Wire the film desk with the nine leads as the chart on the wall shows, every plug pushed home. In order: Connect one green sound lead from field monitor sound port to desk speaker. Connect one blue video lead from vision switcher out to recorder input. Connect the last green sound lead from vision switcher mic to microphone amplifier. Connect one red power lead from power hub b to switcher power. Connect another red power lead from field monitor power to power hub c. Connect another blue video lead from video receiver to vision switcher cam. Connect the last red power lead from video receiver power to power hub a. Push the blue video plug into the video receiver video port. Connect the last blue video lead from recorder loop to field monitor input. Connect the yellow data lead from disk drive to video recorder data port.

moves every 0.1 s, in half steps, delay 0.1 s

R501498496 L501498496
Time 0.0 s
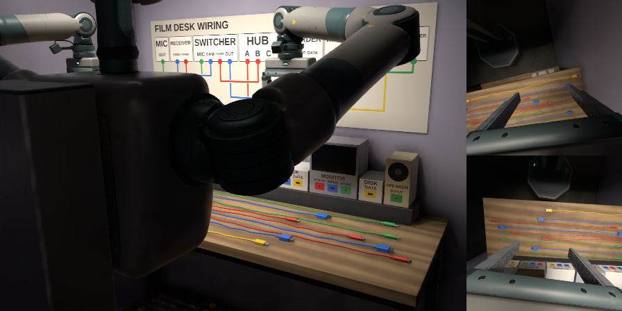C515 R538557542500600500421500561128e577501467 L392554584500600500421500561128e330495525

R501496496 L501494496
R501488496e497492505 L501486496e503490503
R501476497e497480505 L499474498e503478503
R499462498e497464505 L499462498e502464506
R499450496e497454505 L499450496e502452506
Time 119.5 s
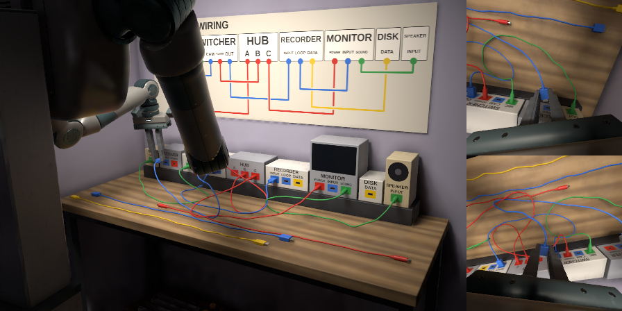C515 R475596608519596520437496578020e483568518 L429606649508599509404505528020e369561581

R421546597496470497500 L480496510503526505500
R429550595498472496500 L483500511504526507500
R450554587499472498500 L494510519503526505500
R472556574501472497500 L503524525502524504500
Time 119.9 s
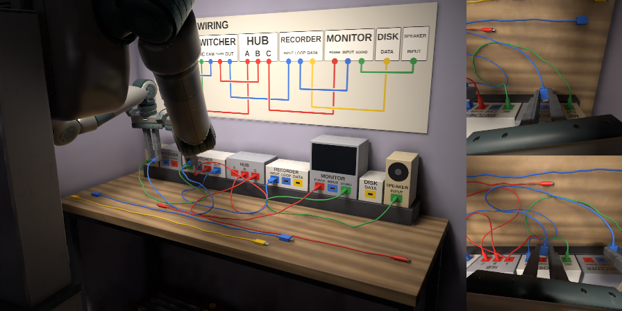C515 R462604625518596520425500566020e474559530 L426607651506599509410501543020e366559584

R496550555502476499500 L512530528501520502500
R510538538503482501500 L516530523503516501500
R512522519 L512518516
hold
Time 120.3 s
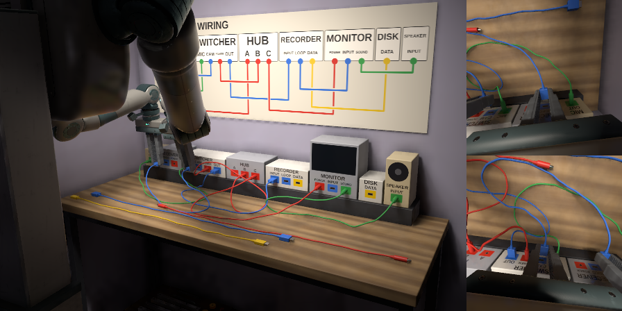C515 R460612635516596522417501555020e471551537 L428612656506599508415500553020e368556586

L502500499
R501498497
hold
hold
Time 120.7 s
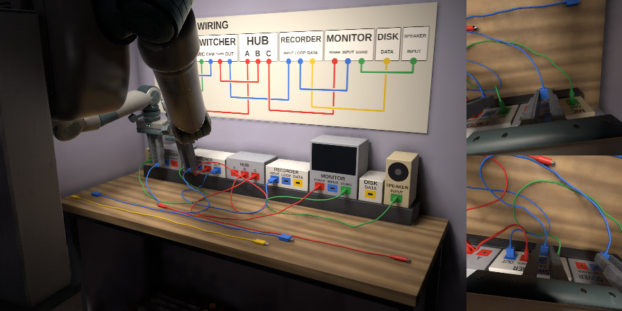C515 R461613636515596523416500555020e471551537 L428613657506599509416500554020e369556586

hold
hold
R504498494 L504496496
R505498493 L506494495
hold
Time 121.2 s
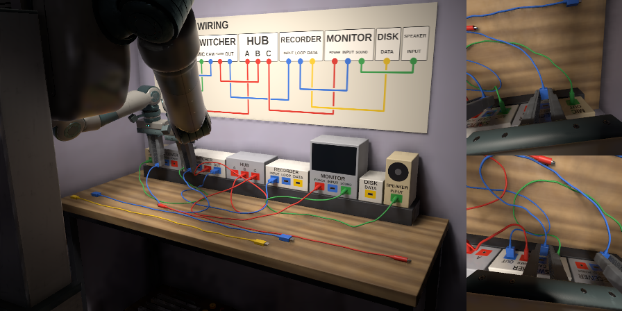C515 R461613636515596523416500555020e471551537 L428613657506599509416500554020e369556586

L502496495
hold
hold
hold
R504498504500498500500 L504498504498502501500
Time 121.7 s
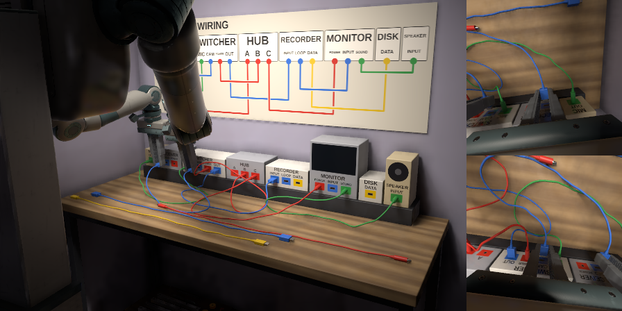C515 R462613635515596523416500555020e472551537 L429612657506599509416500554020e369556586

R510498511 L509498513
R514496515 L514498520
R516496519 L515498522
R515496517 L514498520
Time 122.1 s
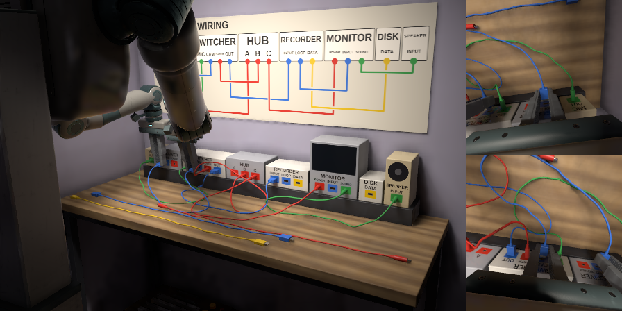C515 R463613637515596523416501554020e472549538 L430613659506600508416500555020e372554588

R515500517 L517498521
R516500523 L518500522
R518500527 L520500526
R517500525
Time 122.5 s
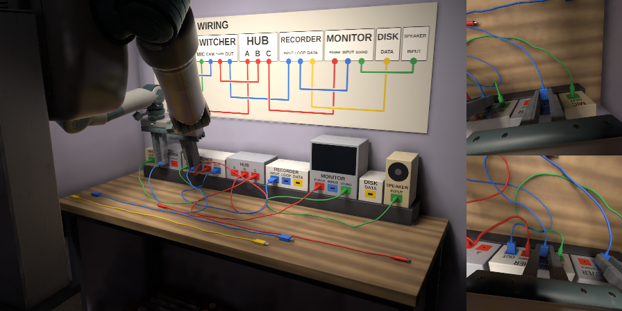C515 R464613639514597521416500554020e471545541 L431612661505600507416500555020e376551590

R512500516 L512500516
R507500510 L507500510
R502500504 L504500503
R501500502 L503500501
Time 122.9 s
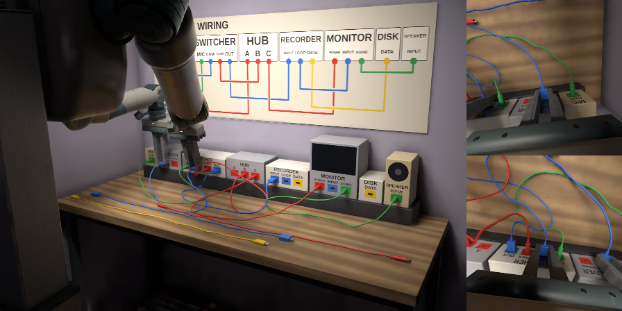C515 R464613639514597521416501554020e471543543 L432612661504600506416500555020e377549591

R503500501 L503500501
hold
hold
hold
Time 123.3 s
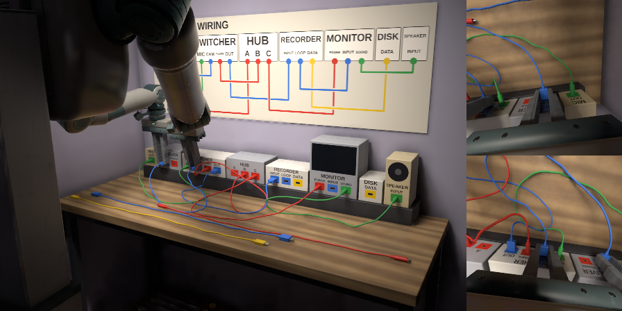C515 R464613639515596522416501554020e471545541 L432612661505600508416500555020e376551590

R504500503503500501510 L505500502502500499510
R504500503503500501508 L505500502502500499508
L502498499
hold
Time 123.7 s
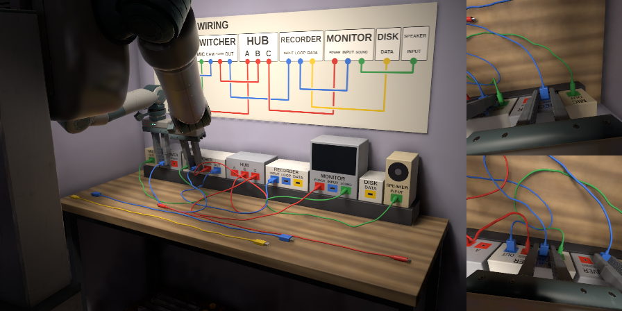C515 R465614640515596522416500554028e472545541 L432613662505600508416500555028e376551590

R498486492 L500490496
R496472488 L500486496
R501456470500504500500 L499476494
R510446444500508500500 L499462489500498500500
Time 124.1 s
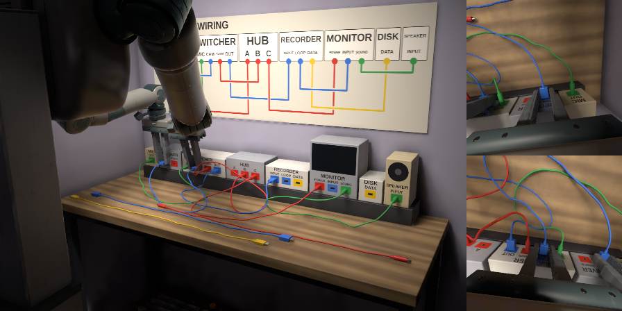C515 R464612640514596523416500554028e472547540 L432612662505600508416500555028e375551590

R522444413501514502500e545562446 L500456478501492497500
R531450387502518504500e549574429 L502466463500484496500
R541458370502520504500 L505484451499476494500
R545466366502522504500 L506496444499472494500
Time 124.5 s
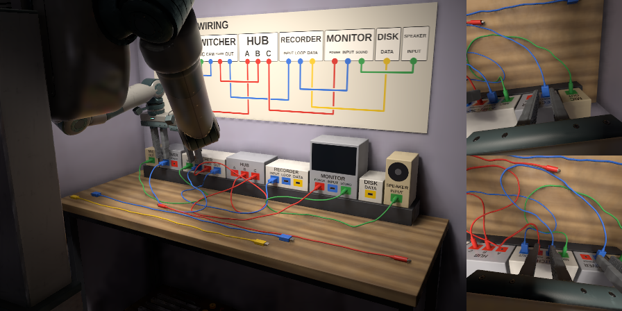C515 R467603628515596523420498559028e478557532 L432606659506599509414501551028e373553589

R552472367502524504500 L507504443501470493500
R564480372502526504500 L507506443501470493500e487540464
R576490378502528504500 L506508445501470493500
R588500385502530504500 L506508444501470493500
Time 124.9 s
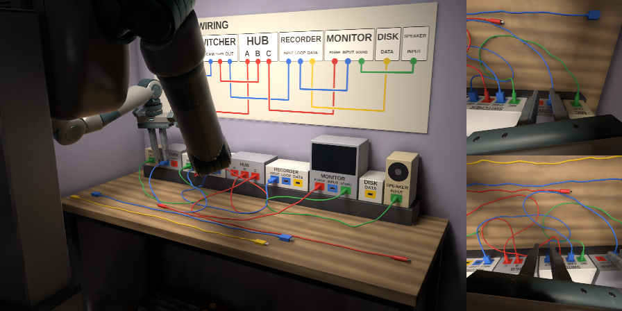C515 R475598606516596524428495569028e485569516 L433606650509599511407505536028e370560583

R596508392502530504500 L507508443501470493500
R603512397502530504500e556532414 L507508443501470493500
R607514400504530503500e561526412 L508508445503470492500
R608516402504530503500e560522410 L506508445503470492500
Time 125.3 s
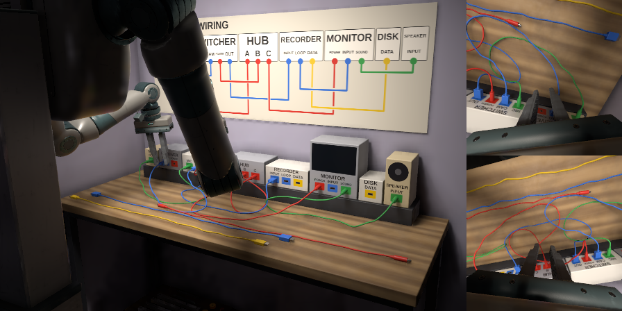C515 R490599588517596523441491580028e493577501 L434608641511599513402509519028e368567575

R606516403504530503500 L506508444504470494500
R606516403504530503500 L506506444504470494500
R604516404505530502500 L506508444504472494500
R604516404505530502500 L506508445504472494500
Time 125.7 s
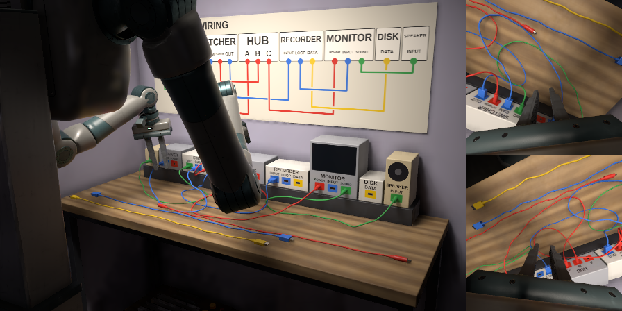C515 R508601572519596522456488589028e502581484 L435610632513598517401513501028e368574566

R604516404505530502500 L506508445504470494500
R607516405504530500500e532504406 L505508446504470494500
R607516405504530500500e532500406 L505508446504470494500
R607516405506530499500e528498408 L505506446504470496500
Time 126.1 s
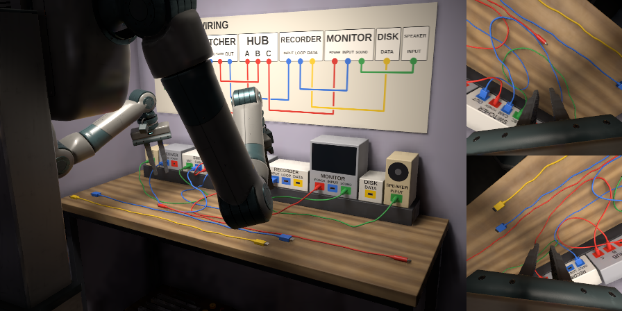C515 R526605555521595522473484595028e506584467 L436611623513597521403517484028e368579556

R604516404506530499500e521498412 L505506446504470496500
R602516405506530499500e516496414 L506508444504470496500
R602514405506530499500e514492420 L504508445506470495500
R604514404506530499500e513490422 L505508446506470495500
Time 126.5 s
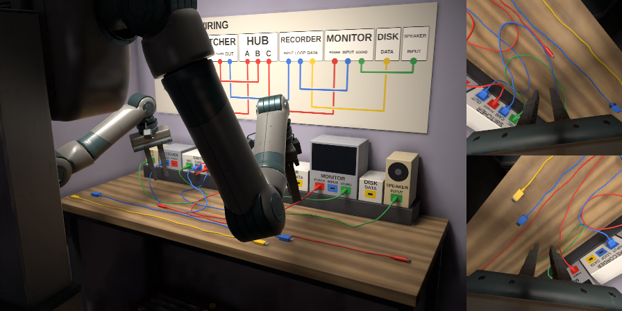C515 R544608539525594521490480598028e510583451 L437613614512596526408520468028e370584546

R604514404506530499500e509488428 L503508447507472496500
R604514404505530497500e507488434 L505508446505472497500
R603516406505530497500e506486439 L503508447505470497500
R603516406505530497500e506486444 L503508447505470497500
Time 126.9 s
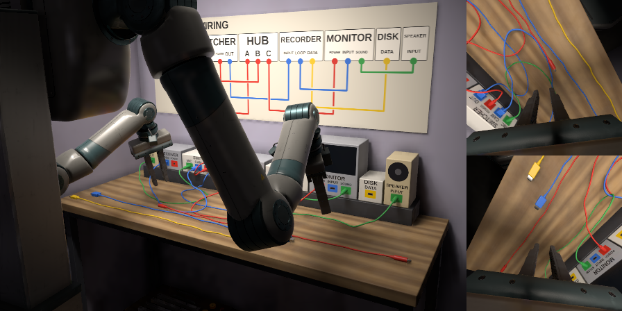C515 R562611523528594520507477597028e512581438 L438614605510594532415524453028e372587535

R602514405505530497500e506486450 L502510450506470499500
R602514405505530497500e506488454 L503514452504470503500
R602514405505530497500e508488462 L501518457500470504500
R601516407503532496500e511488472 L500522464497472508500
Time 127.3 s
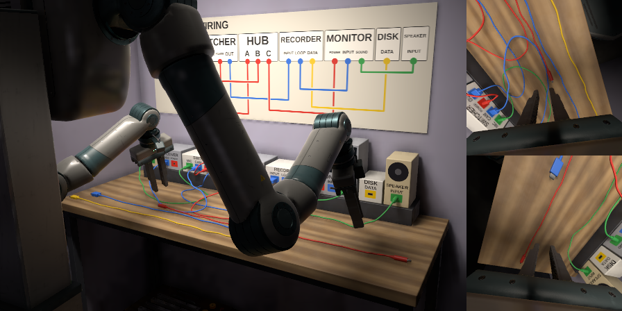C515 R580614507532593518524473593028e513579429 L439616596504593536425527440028e375589524

R591522417497532499500e517488489 L500524473494474510500
R570532434488534504500 L500522482492478511500
R545534455481530507500 L499518489490484512500
R522528476481524507500 L497514495493490508500
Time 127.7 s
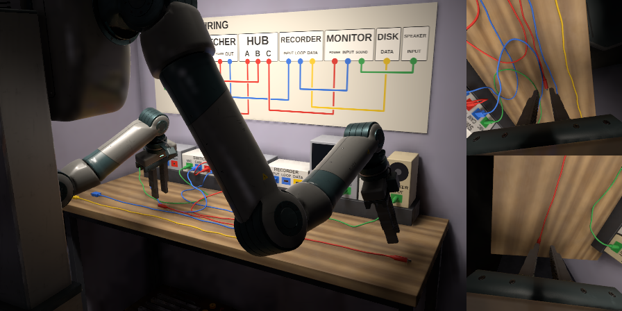C515 R596618492535593511541474587028e515577426 L439620591494594533434521428028e382589520

R505518488485516505500 L496508497494494505500
hold
hold
R497498499
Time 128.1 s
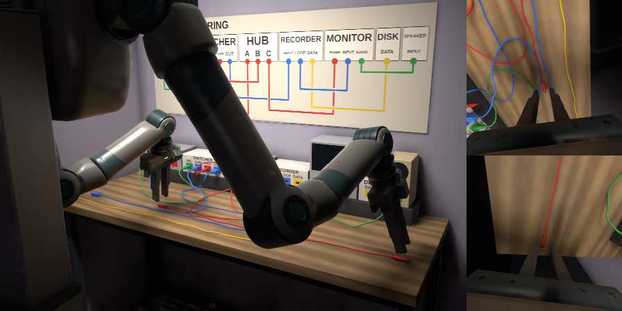C515 R599622489531595499552484584028e519577431 L439622590488595529437515424028e385588521

hold
hold
hold
hold
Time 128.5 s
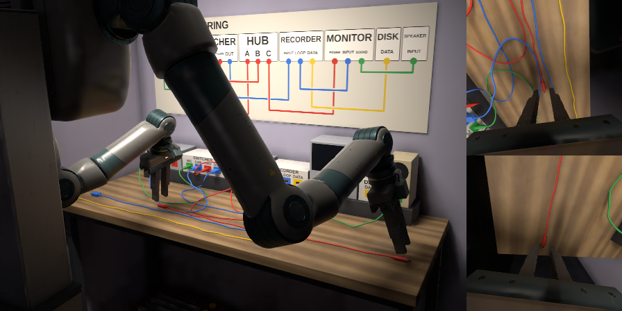C515 R599622489531595498552484584028e519577432 L439622590488595529437515424028e385588521

R496496500 L496500500
R494496501 L494500501
hold
hold
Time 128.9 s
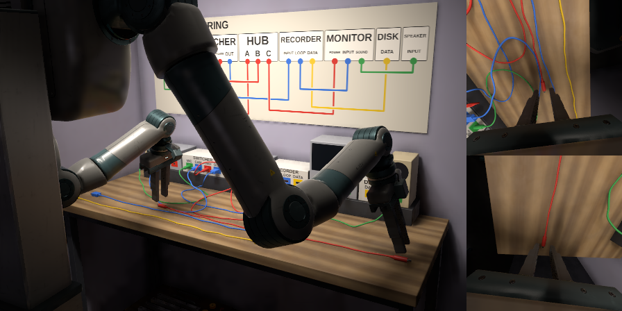C515 R599622489531595498552484584028e519577432 L439622590488595529437515424028e385588521

hold
R497498499498500501492 L497500499500500500489
R496500500496500502500 L497502499497500504500
R496504502491500504500 L500506500494500505500
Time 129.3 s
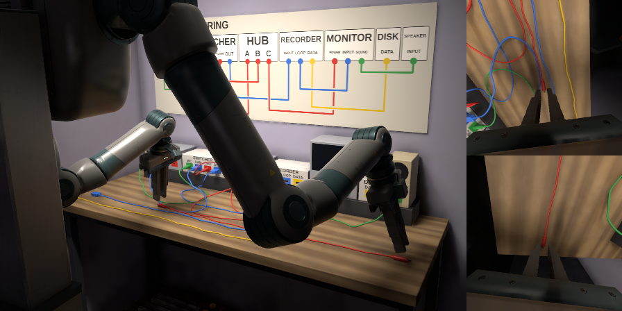C515 R599622490531595498552485584020e519577432 L439622590488595529437515424017e385588521

R496514504485502510500 L504514500487498511500
R496520506481502512500 L508522498482498513500
R496526506481502512500 L508526498484498512500e530486534
R496528502487502509500 L506528499489498510500e514490533
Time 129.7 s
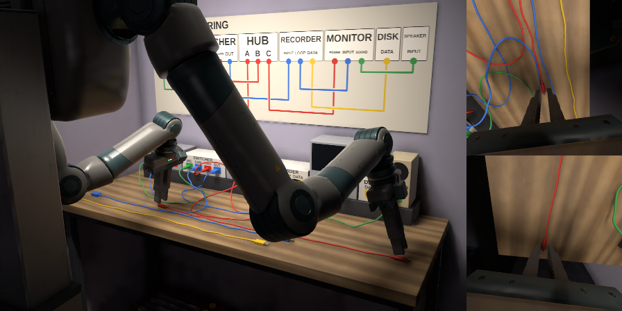C515 R598625490526596490553495585020e522576437 L440625591482596521437505423017e389587524

R496526500 L499528498494498505500
R495520498 L497524499
R495514498 L496516497
hold
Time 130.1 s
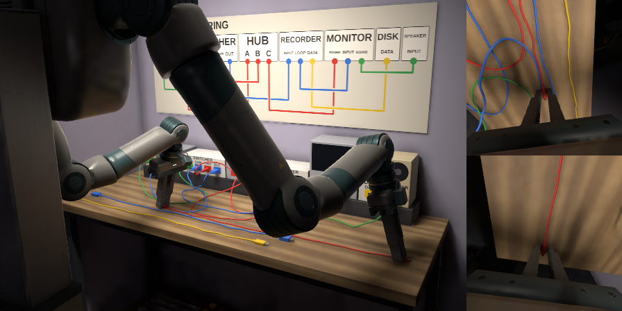C515 R598630491523596485554500584020e523576440 L441630591478596518438500422017e390586527

hold
hold
L494494501498500501503
L486482507
L465482524
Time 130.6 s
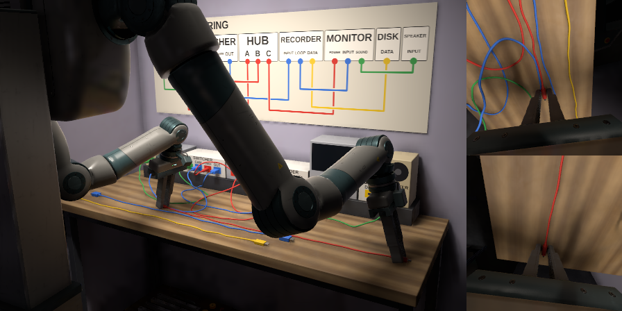C515 R598631491523596485554500584020e523576440 L440629591479596518438500422017e390586527

L448486539
L443502542
L451512536500498500500
L478516513
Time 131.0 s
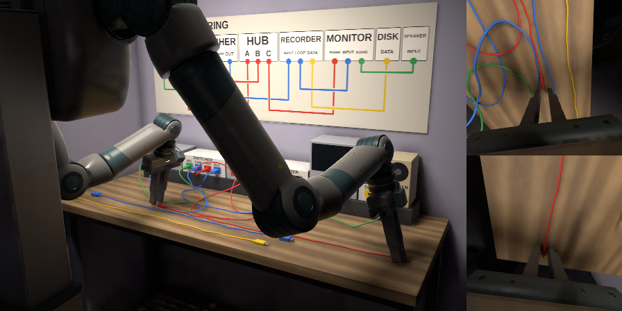C515 R598631491523596485554500584019e523576440 L434628596478596517438500422020e387586531

R498500501500500500500 L502512495
L522506480
L531504473e518498491
L534504470e520498490
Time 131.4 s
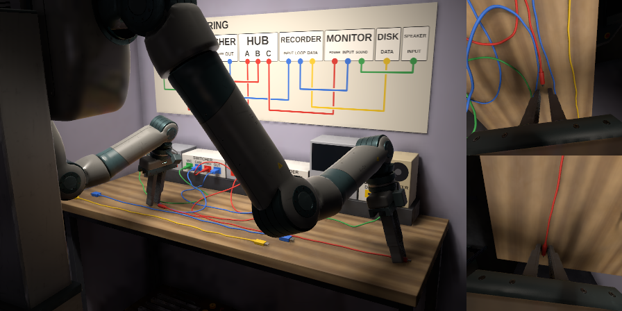C515 R598631491523596485554501584020e523576441 L432630597478596517438500421020e386586530

L534504470
L534506470
L529506472
L521506479
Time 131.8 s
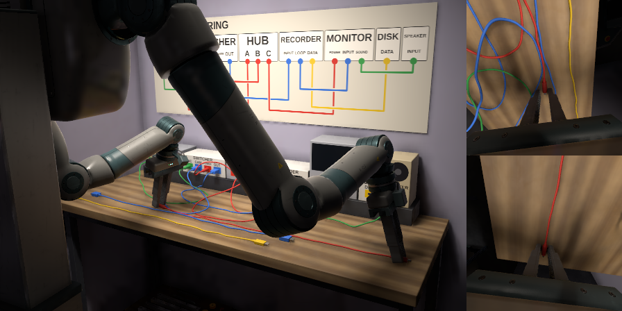C515 R598631491523596485554501584019e523576441 L438630593478596518439501421020e389586529

hold
hold
hold
hold
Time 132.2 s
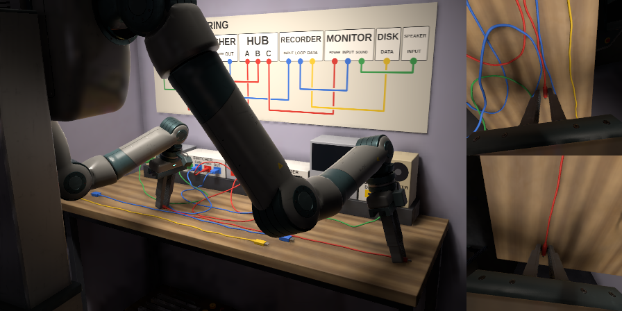C515 R598631491523596485554501584019e523576441 L440630591478596518439501421020e391586527

L499506494
hold
L499504494497504499496
L500502491497510499500
